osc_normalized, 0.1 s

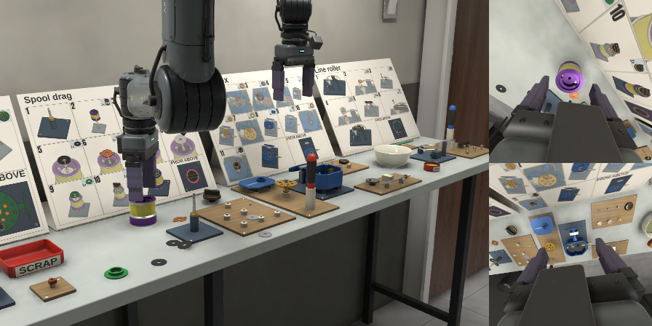R 379 -320 1033, 0 0 -100, 0 -100 0, 94. L 381 126 875, 0 0 -100, 65 -76 0, 80. Camera -637 734 1254, 72 -64 -27, -66 -75 0

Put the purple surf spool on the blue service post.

[0.000, 0.000, 0.000, 0.000, 0.000, 0.000, -1.00, 0.000, 0.000, 0.000, -0.001, 0.000, -0.004, -0.71]
